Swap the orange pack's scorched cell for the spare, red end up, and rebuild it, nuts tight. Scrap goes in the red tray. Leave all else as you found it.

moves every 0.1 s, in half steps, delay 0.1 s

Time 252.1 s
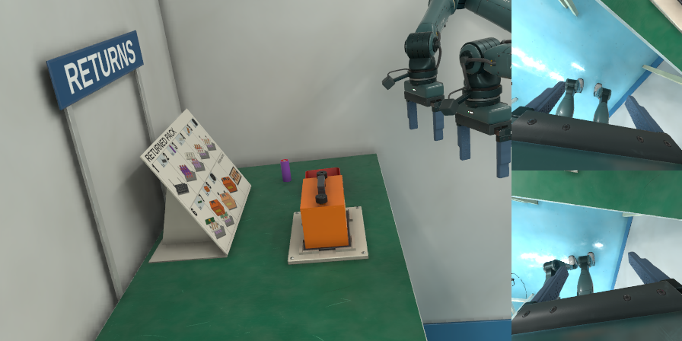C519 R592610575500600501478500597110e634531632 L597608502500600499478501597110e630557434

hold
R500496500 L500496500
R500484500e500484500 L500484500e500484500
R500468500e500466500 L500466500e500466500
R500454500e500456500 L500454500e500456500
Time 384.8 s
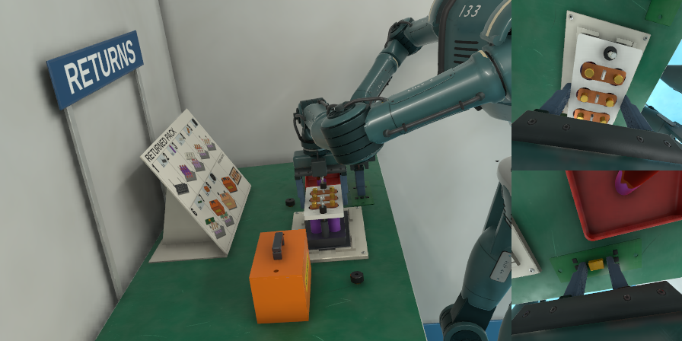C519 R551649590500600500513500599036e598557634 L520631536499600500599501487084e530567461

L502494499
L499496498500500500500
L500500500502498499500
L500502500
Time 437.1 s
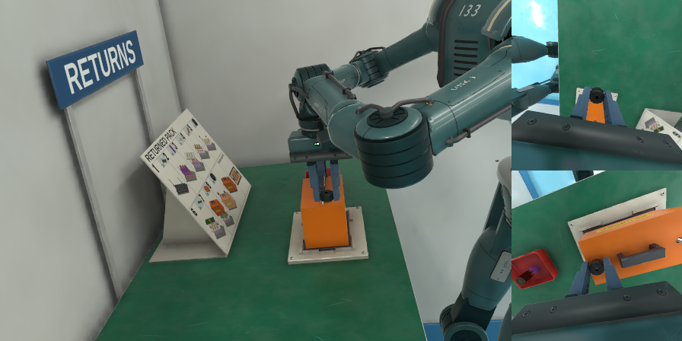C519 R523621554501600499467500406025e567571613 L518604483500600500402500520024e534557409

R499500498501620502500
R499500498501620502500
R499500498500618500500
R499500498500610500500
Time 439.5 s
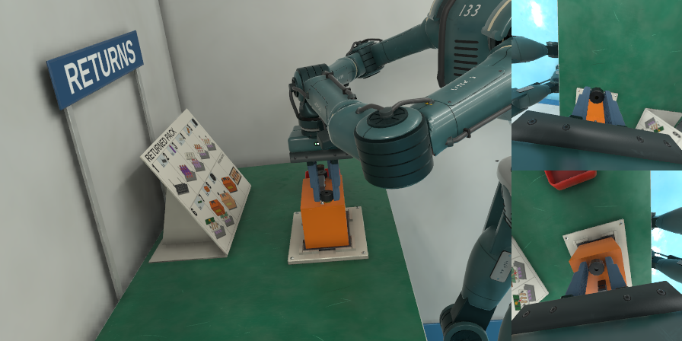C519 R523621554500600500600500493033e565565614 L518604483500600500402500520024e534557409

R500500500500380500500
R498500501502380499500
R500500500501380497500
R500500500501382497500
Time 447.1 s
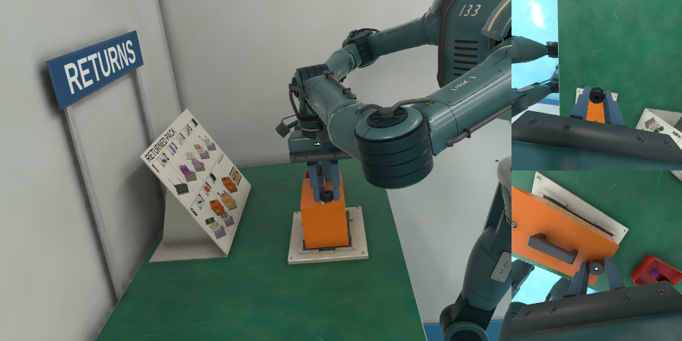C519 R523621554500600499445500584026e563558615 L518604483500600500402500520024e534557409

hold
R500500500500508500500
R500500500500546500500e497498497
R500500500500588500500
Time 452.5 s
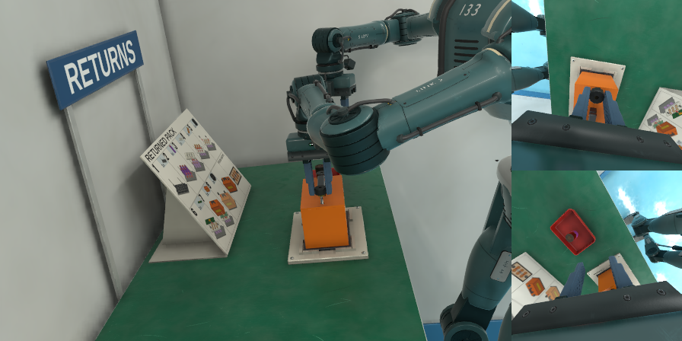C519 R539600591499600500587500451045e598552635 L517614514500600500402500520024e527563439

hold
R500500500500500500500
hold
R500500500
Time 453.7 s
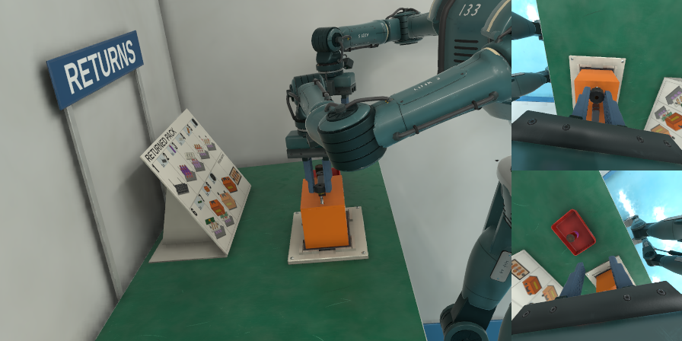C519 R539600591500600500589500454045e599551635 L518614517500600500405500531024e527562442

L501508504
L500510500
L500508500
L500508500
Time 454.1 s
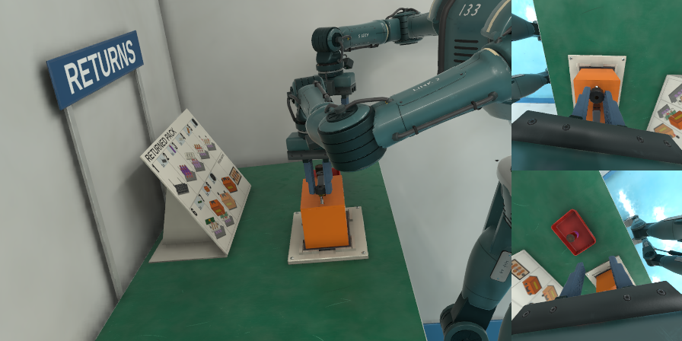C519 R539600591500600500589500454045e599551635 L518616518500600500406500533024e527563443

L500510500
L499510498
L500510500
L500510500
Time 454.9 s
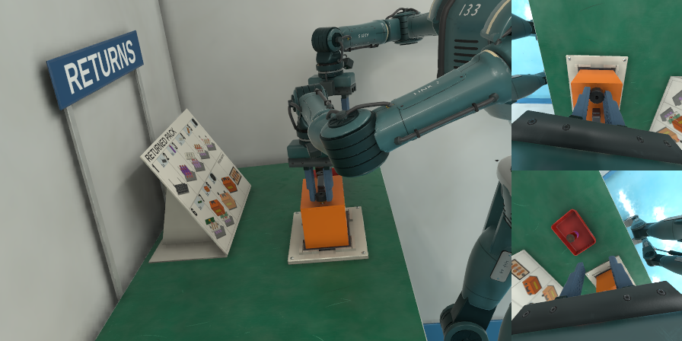C519 R539600591500600500589500454045e599551635 L518620518500600500406500533025e527565443

hold
hold
L500504500500550500500
L500504500500600500500e495482498
L500504500500618500500
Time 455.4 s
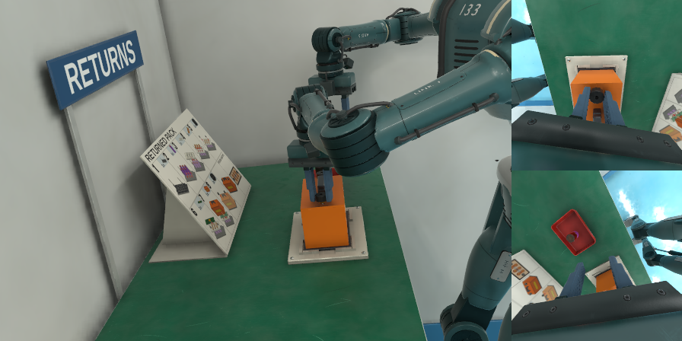C519 R539600591500600500589500454045e599551635 L518620518500600500411500546024e527565443

L500504500500620500500
L500504500500620500500e496484499
L500504500500620500500
L502504499500622500500
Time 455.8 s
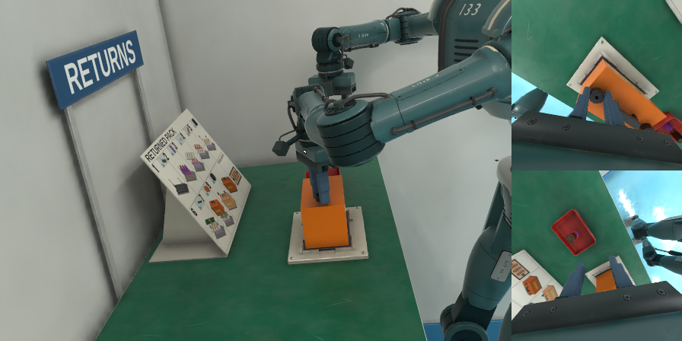C519 R539600591500600500589500454045e599551635 L518620518500600500479500598024e526561443

L502504499503622501500e496484499
L502504499503622501500
L503504501503620501500
L503504501502620499500
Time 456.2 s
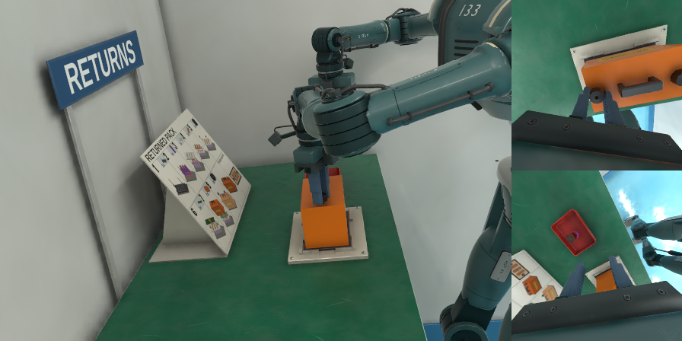C519 R539600591500600500589500454045e599551635 L517620518500600500564500577024e525557443

L503504501500620500500e498486501
L502504499502622499500
L502504499502622499500
L502504499503620501500e497486499
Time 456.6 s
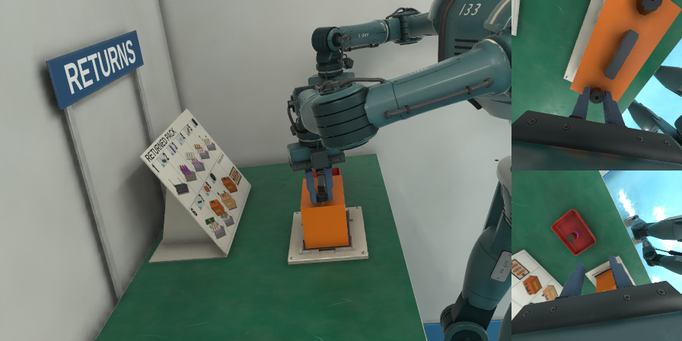C519 R539600591500600500589500454045e599551635 L517620518500600500600500498024e525554444

L504504499502620499500
L504504499500620500500
L504504499501622502500
L504506499503622501500e498488501
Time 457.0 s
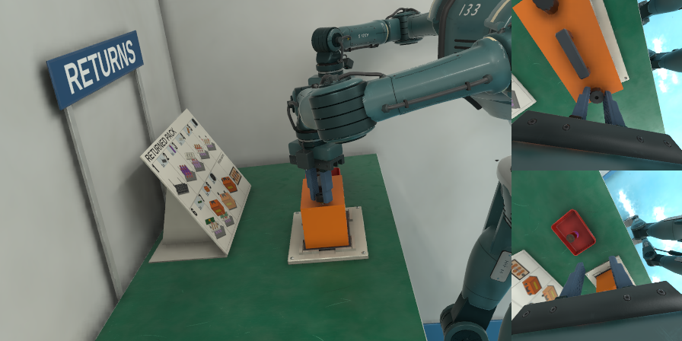C519 R539600591500600500589500454045e599551635 L517620518500600500562500421024e524552444

L504506499503620501500
L504506499501620502500
L504506499502620499500
L504506499502620499500
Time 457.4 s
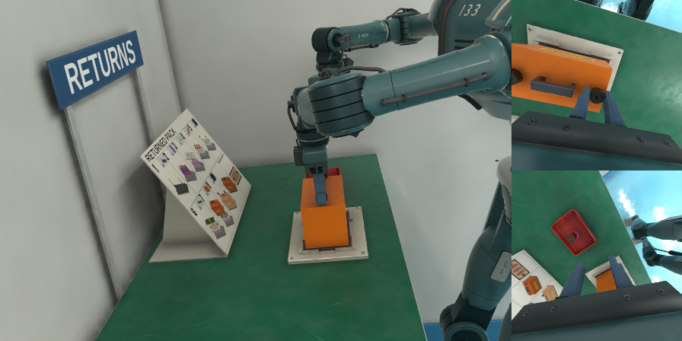C519 R539600591500600500589500454045e599551635 L517620518500600500477500403024e524550444

L504506499502612499500e499492498
L504506499502572499500
L504504499502528499500
hold
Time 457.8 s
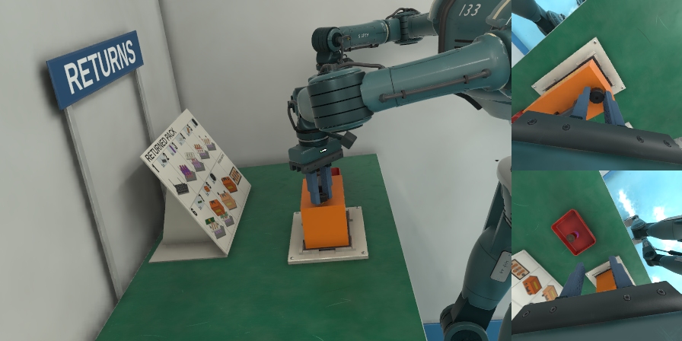C519 R539600591500600500589500454045e599551635 L517620518500600500417500444024e524548445

hold
L500500500500500500500
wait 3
L502502499499450498510
L502504499499400498508
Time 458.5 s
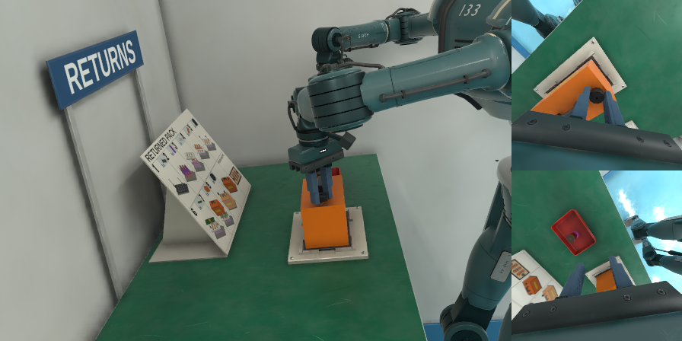C519 R539600591500600500589500454045e599551635 L517620518500600500416500446024e524548445

L502504499499382498500
L500502500500382500500e501504496
L500500500500382500500
L500500500497380499500
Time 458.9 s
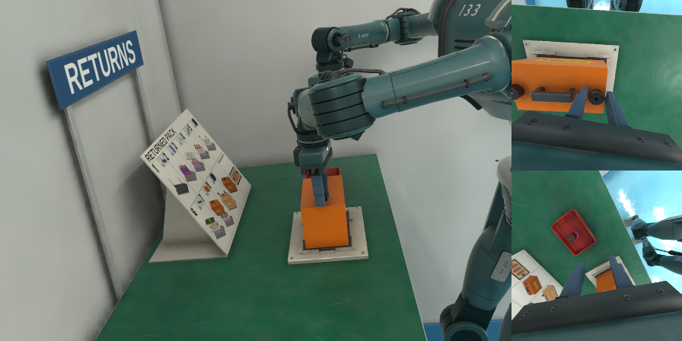C519 R539600591500600500589500454045e599551635 L518621518500600500480500402032e524551444

L500500500497380499500
L501500502500380500500e501506502
L500500500500380500500
L500500500499380498500
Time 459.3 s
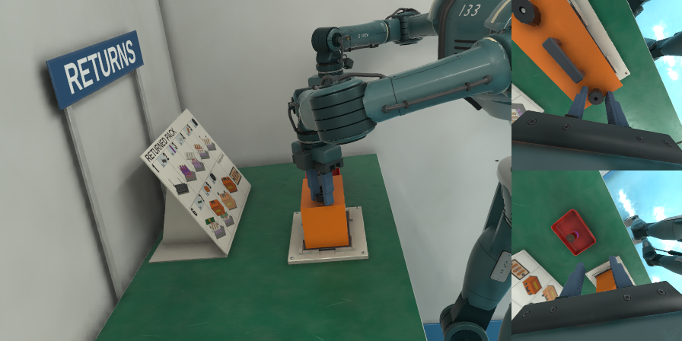C519 R539600591500600500589500454045e599551635 L518621518500600500565500424032e524552444

L500500500499380498500e501506497
L500500500499382498500
L500500500497382499500
L500500500497380499500
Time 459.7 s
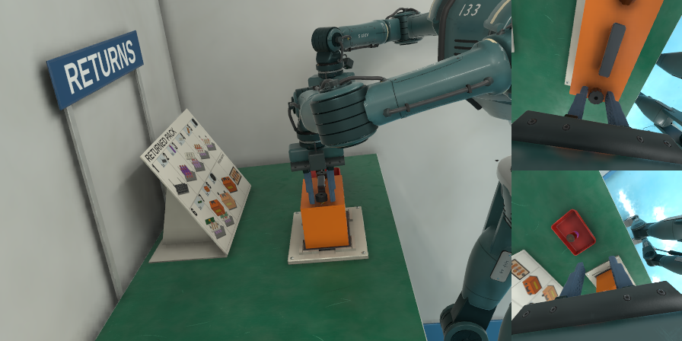C519 R539600591500600500589500454045e599551635 L518621518500600501600500503032e525554443

L500500500500382500500
L500500500500382500500e502510499
L499500498499380498500
L498500501499380498500
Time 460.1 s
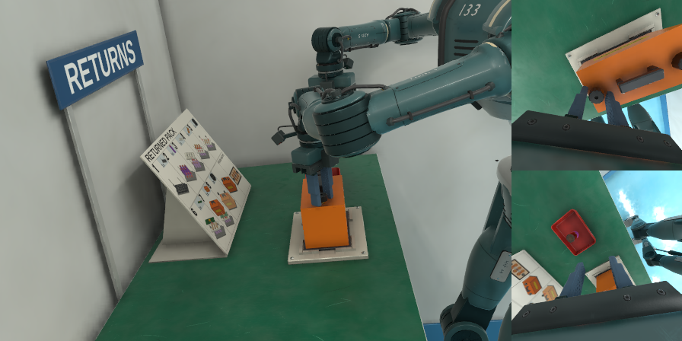C519 R539600591500600500589500454045e599551635 L518621518500600500561500579032e525557443

L500502500500380500500e503512501
L500500500498380501500
L500500500499380498500
L500500500499380498500
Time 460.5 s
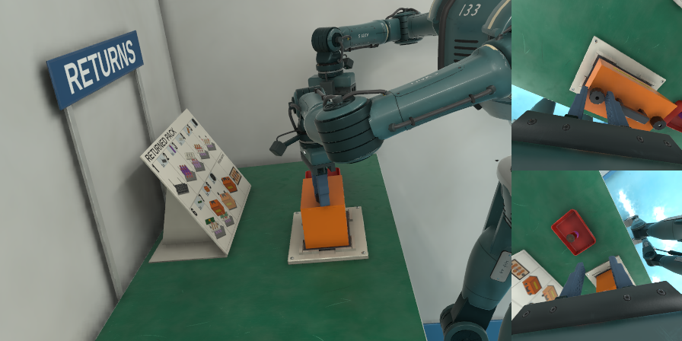C519 R539600591500600500589500454045e599551635 L518621518500600500475500597032e526560443

L497500499500382500500e504514499
L500500500500390500500
L500500500500430500500
L500500500500474500500
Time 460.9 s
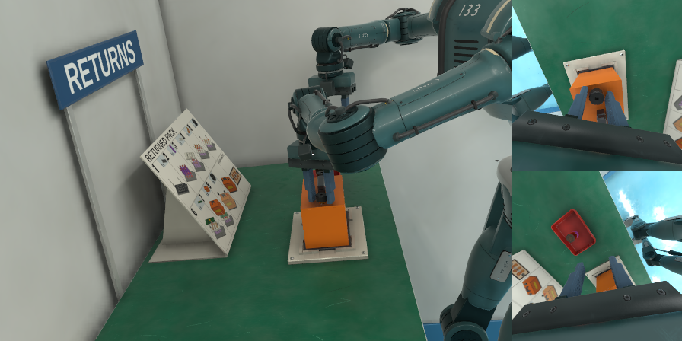C519 R539600591500600500589500454045e599551635 L518621518500600500410500544032e527564443

hold
hold
L500500500500502500484
hold
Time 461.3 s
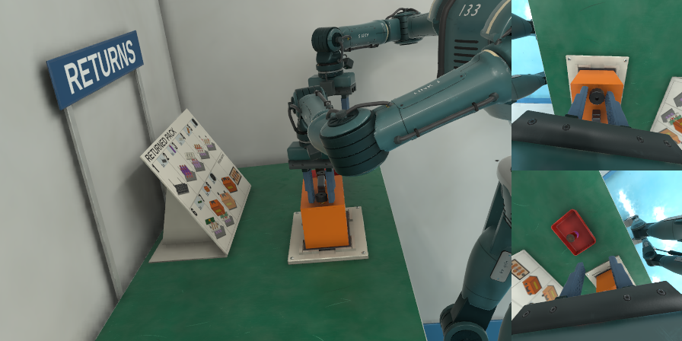C519 R539600591500600500589500454045e599551635 L518621518500600500406500533032e527565443

hold
hold
L500500500500508500500
L500500500500550500500
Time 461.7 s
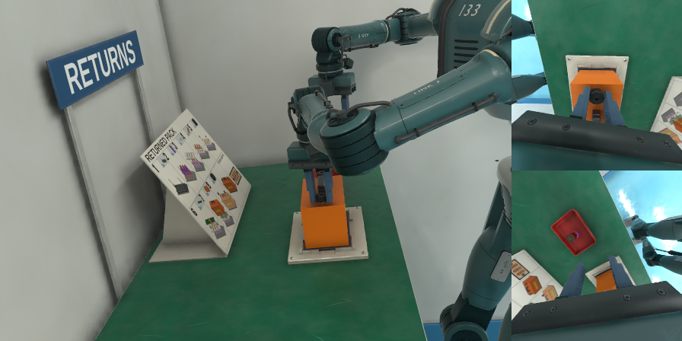C519 R539600591500600500589500454045e599551635 L518621518500600500406500534025e527565443

L500500500500594500500e494482502
L502502499501614502500
L502502499501618502500
L502502499501620502500e496482499
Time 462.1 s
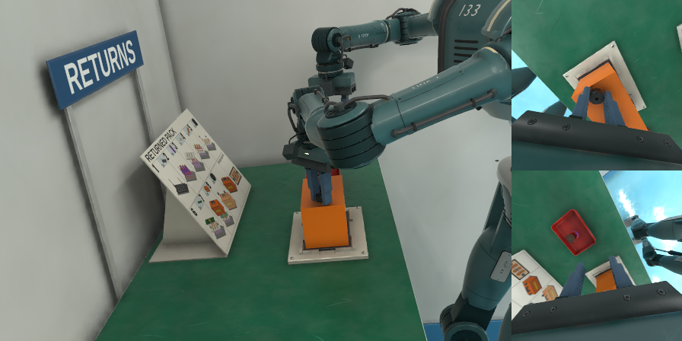C519 R539600591500600500589500454045e599551635 L518621518500600500449500586025e527562443

L503502501501620502500
L502502499500620500500
L502502499502620499500
L502502499503620501500e496484501
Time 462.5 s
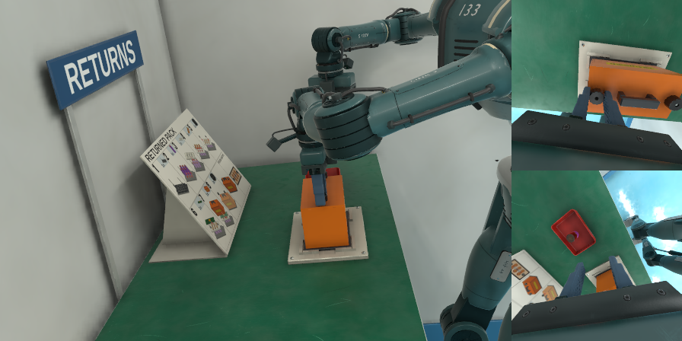C519 R539600591500600500589500454045e599551635 L517621518500600500535500594025e526559443

L502502499503620501500
L504502499502620499500
L504502499500620500500
L504502499500620500500e497484503
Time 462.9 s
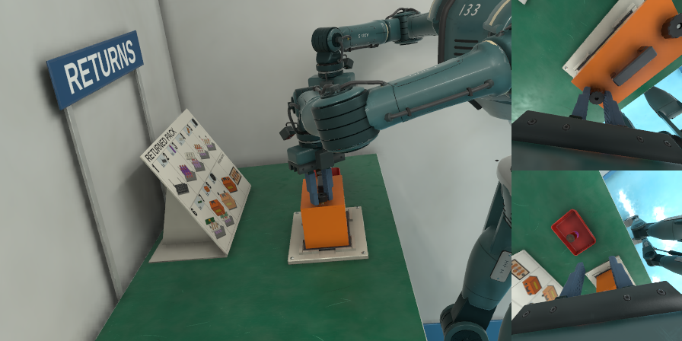C519 R539600591500600500589500454045e599551635 L517621519500600500595500531025e525556443

L502502499500620500500
L502502499500620500500
L502502499503620501500
L502502499503620501500e498488501
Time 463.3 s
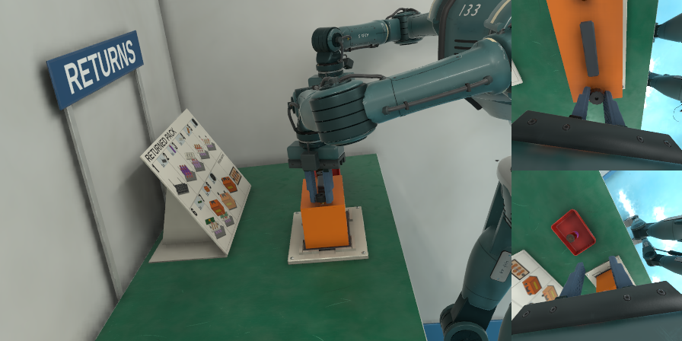C519 R539600591500600500589500454045e599551635 L517621519500600500584500445025e525553444

L502502499501618502500
L502502499501618502500
L502502499503620501500
L502502499502620499500e499492503
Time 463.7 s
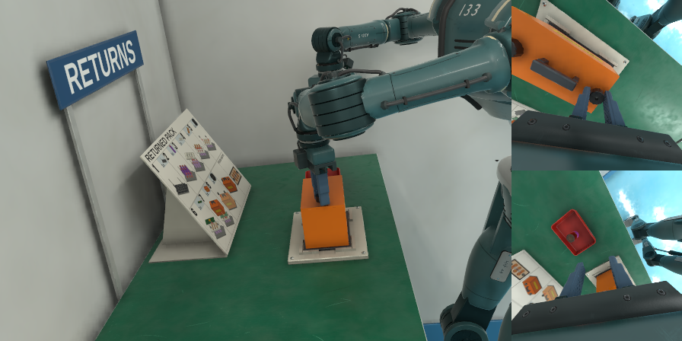C519 R539600591500600500589500454045e599551635 L518621518500600500521500402025e524551444

L503502501503620501500
L503502501503620501500
L503502501502612499500
L503502501502570499500e499492498
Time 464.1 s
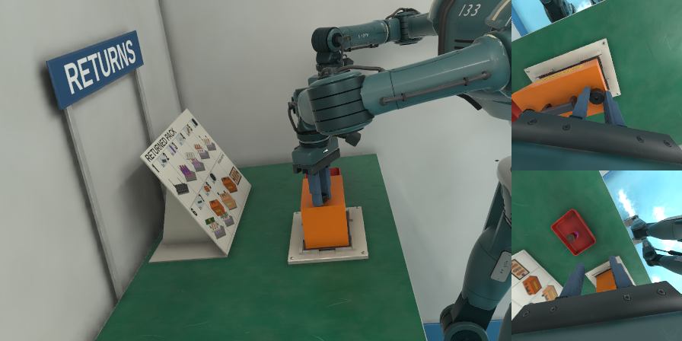C519 R539600591500600500589500454045e599551635 L517621518500600500437500423025e524550445

L503502501502526499500
hold
hold
L500500500500500500500
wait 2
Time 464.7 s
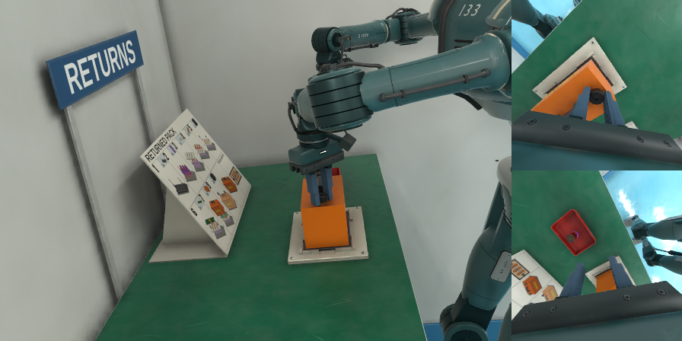C519 R539600591500600500589500454045e599551635 L517621518500600500416500446025e524548445

hold
L503500501502450499510
L503502501501400497508
L503502501499382498500e501508502
L500500500497380499500
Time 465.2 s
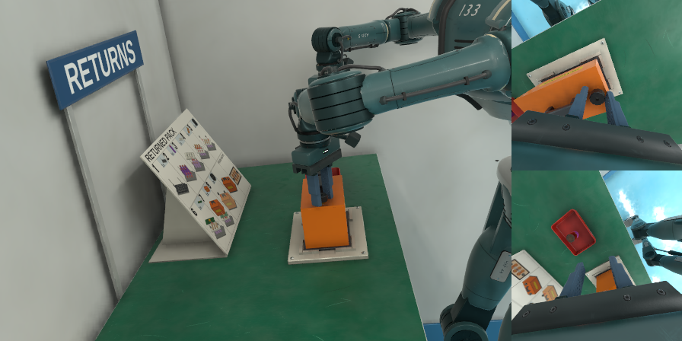C519 R539600591500600500589500454045e599551635 L518621518500600501440501420033e524550444

L498498501498380501500
L497500499500380500500e501504496
L500500500500382500500
L500500500499382498500
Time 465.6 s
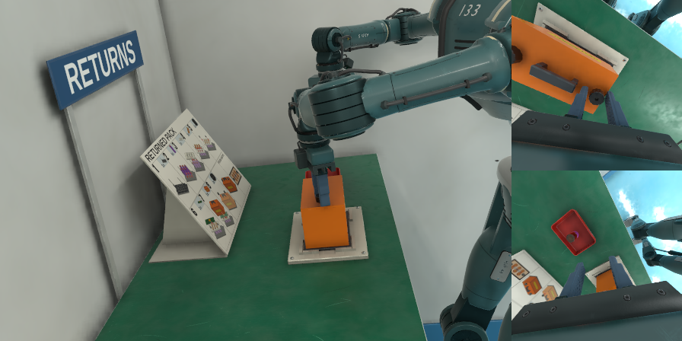C519 R539600591500600500589500454045e599551635 L518621518500600500525500403033e524551444

L500500500499380498500
L499500498497380499500e501506497
L500500500497380499500
L500500500500380500500
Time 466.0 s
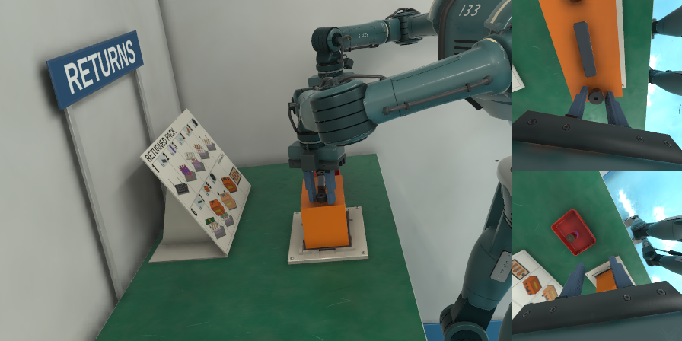C519 R539600591500600500589500454045e599551635 L518621518500600500586500449033e525553444

L500502500500380500500
L500500500499380498500e501506497
L500500500499382498500
L500500500499382498500
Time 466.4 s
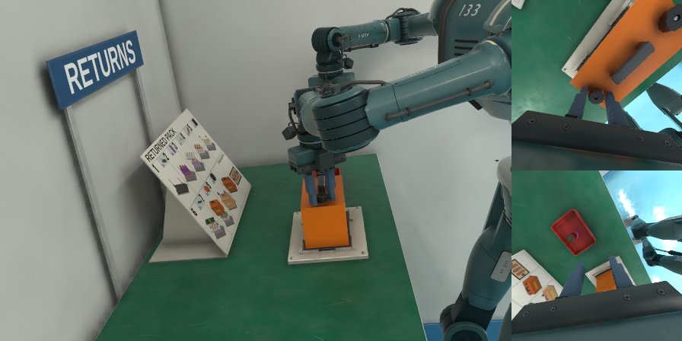C519 R539600591500600500589500454045e599551635 L518621518500600500589500546033e525555443

L500500500499380498500
L498500501498380501500e502508499
L500500500498380501500
L500500500500380500500
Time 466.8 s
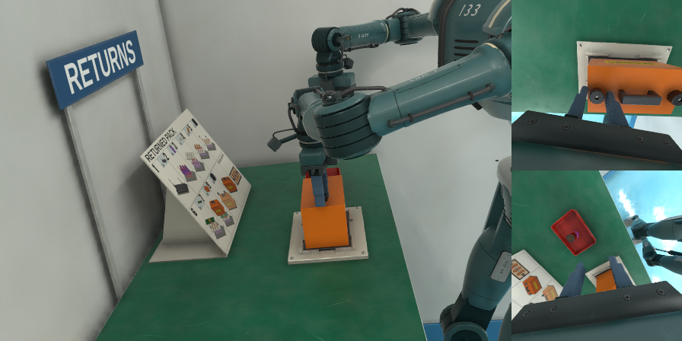C519 R539600591500600500589500454045e599551635 L518621518500600500520500598033e526558443

L500500500499380498500
L500500500499380498500e504514499
L500500500500382500500
L500500500500390500500
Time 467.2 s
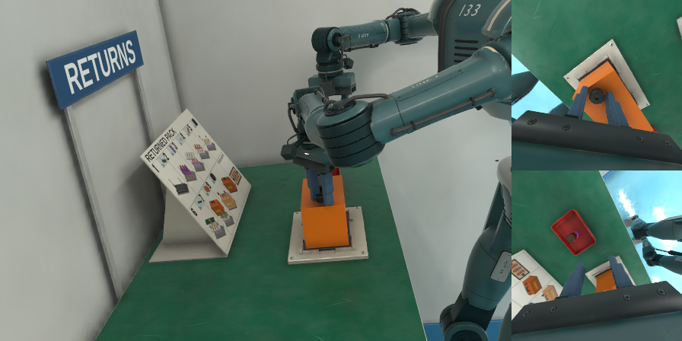C519 R539600591500600500589500454045e599551635 L518621518501600500436500577033e526562443

L500500500500430500500
hold
hold
hold
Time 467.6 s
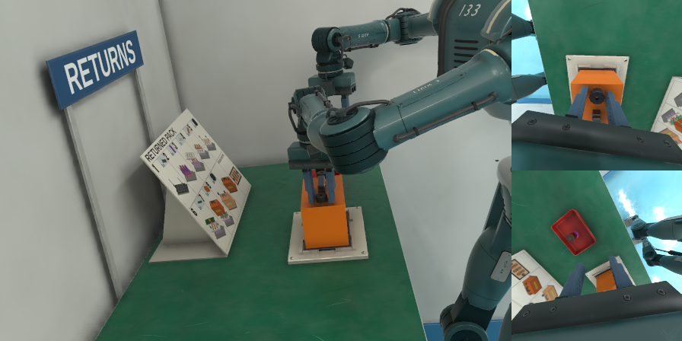C519 R539600591500600500589500454045e599551635 L518621518500600500406500533033e527564443

L500500500500500500484
hold
hold
hold
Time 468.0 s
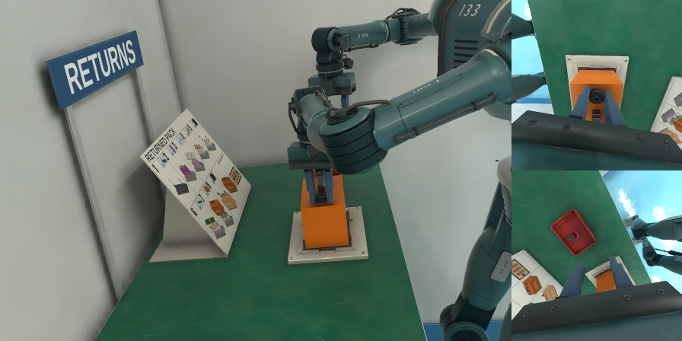C519 R539600591500600500589500454045e599551635 L518621519500600500406500533025e527564443

hold
hold
L500500500500528500490
L502500499500574500500e496484499
L502502499500608500500
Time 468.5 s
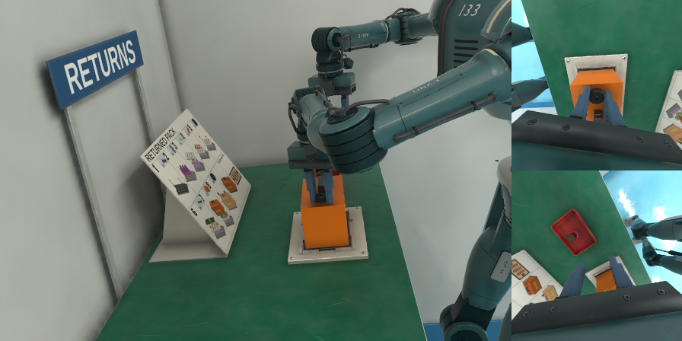C519 R539600591500600500589500454045e599551635 L518621519500600500412500547025e527564443

L502502499500618500500
L502502499500618500500
L502502499501620502500e495480498
L502502499503620501500
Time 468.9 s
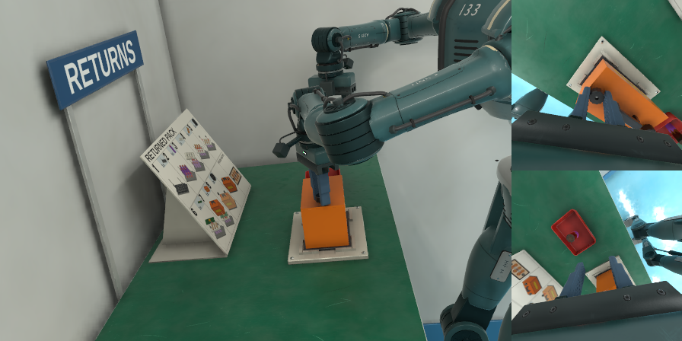C519 R539600591500600500589500454045e599551635 L518621518500600500480500598025e526561443

L502502499503620501500
L502502499502620499500
L502502499502620499500e497486503
L503502501502620499500
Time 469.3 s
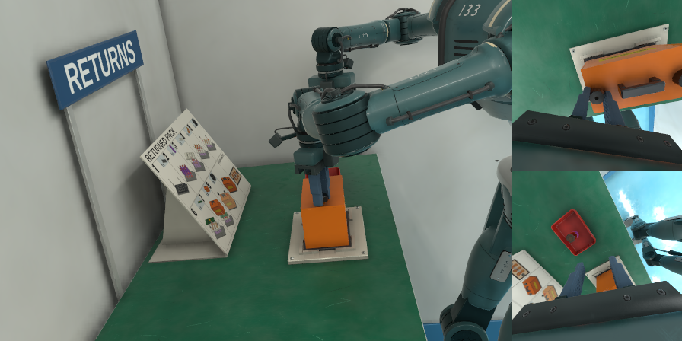C519 R539600591500600500589500454045e599551635 L518621518500600500564500577025e525557443

L503502501502620499500
L503502501502620499500e498490501
L503502501502620499500
L503502501502620499500
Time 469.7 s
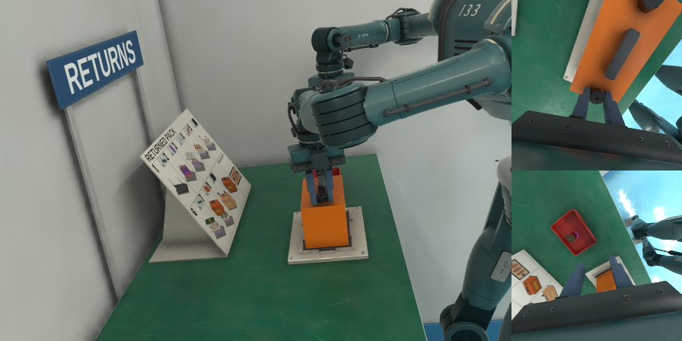C519 R539600591500600500589500454045e599551635 L517621518500600499600500498025e525554444

L503502501502620499500e499488496
L503502501502618499500
L503502501502620499500
L504502501502620499500e499488496
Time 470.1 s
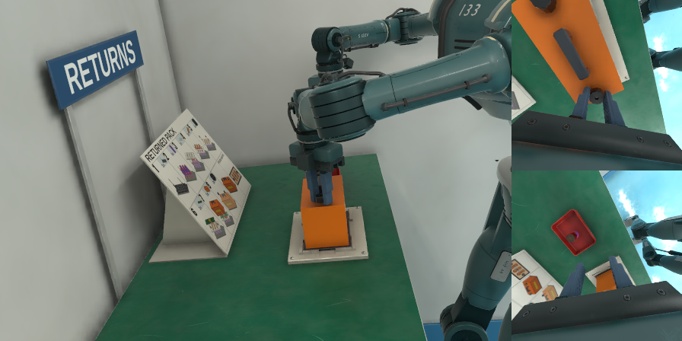C519 R539600591500600500589500454045e599551635 L517621518500600499561500421025e524552444

L504502501502620499500
L504502501502620499500
L504502501502620499500
L504502501504620499500e499494498
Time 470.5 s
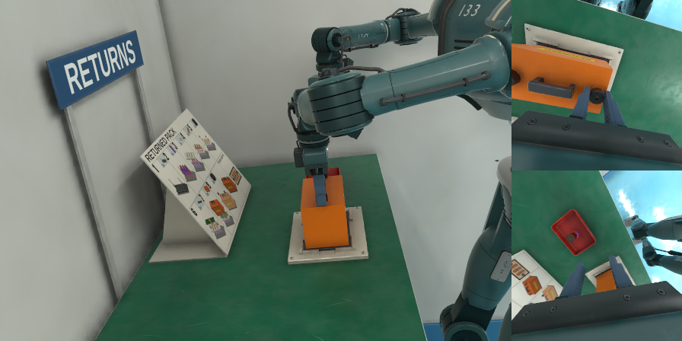C519 R539600591500600500589500454045e599551635 L517621518500600499476499403025e524550445

L504502501504620499500
L504502501502592499500
L504502501502546499500
hold
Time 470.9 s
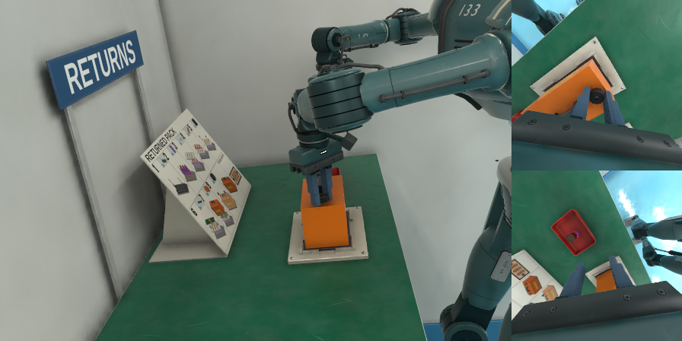C519 R539600591500600500589500454045e599551635 L517621518499600499417499445025e524549445

hold
L500500500500500500500
hold
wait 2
L502500499501448497510
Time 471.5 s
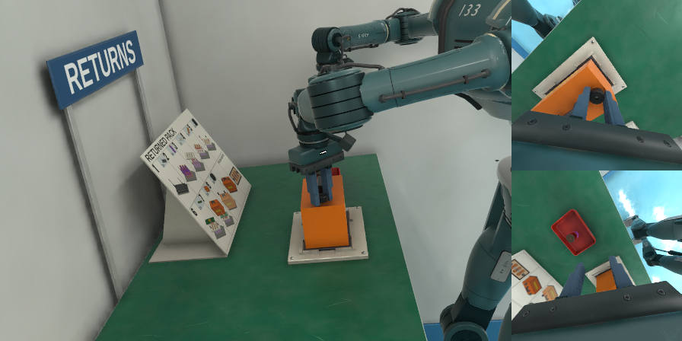C519 R539600591500600500589500454045e599551635 L517621518499600500415499447025e524549445

L504502499501398497508
L504502499499382498500e501504496
L500500500500382500500
L499498503500382500500
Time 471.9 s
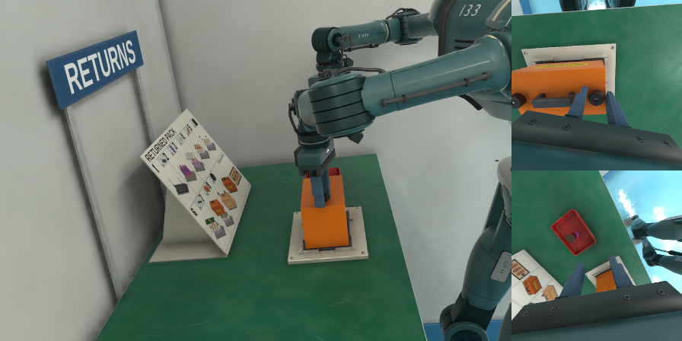C519 R539600591500600500589500454045e599551635 L518621518500600500460500409033e524550444

L500500500499380498500
L500500500499380498500
L500500500497380499500e501504502
L498500501497380499500
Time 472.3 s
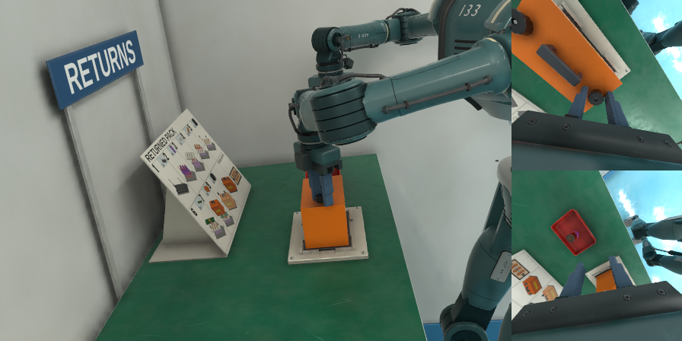C519 R539600591500600500589500454045e599551635 L518621518500600501546500411033e525553444

L498500501500380500500
L500500500500380500500
L502500499499382498500e501506497
L500500500499382498500
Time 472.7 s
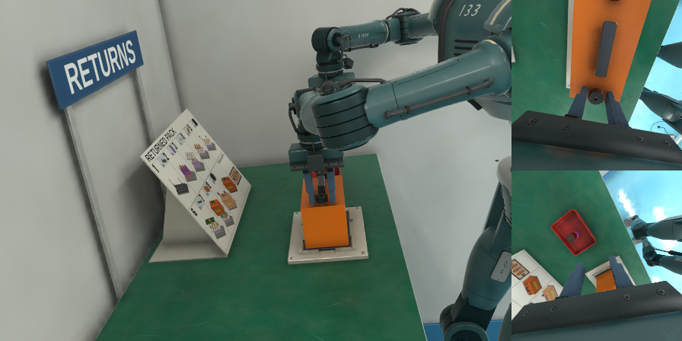C519 R539600591500600500589500454045e599551635 L518621519500600500600500492033e525555443

L497500499497380499500
L499500498497380499500
L500500500500382500500
L500500500500380500500e502510495
